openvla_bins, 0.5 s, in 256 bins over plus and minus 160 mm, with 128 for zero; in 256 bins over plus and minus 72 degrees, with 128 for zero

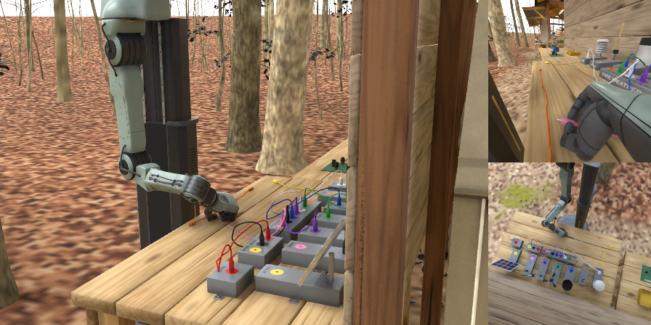R -92 201 1895, -19 68 71, 88 -19 43, 0, tips 22 41 128, 25 68 131, 8 53 88, -13 48 78. Base. Camera 625, -2 -97 -23

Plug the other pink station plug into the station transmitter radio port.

128 111 124 128 128 128 0 127 127 129 128 129 128 128 128 123 128 128 124 128 128 128
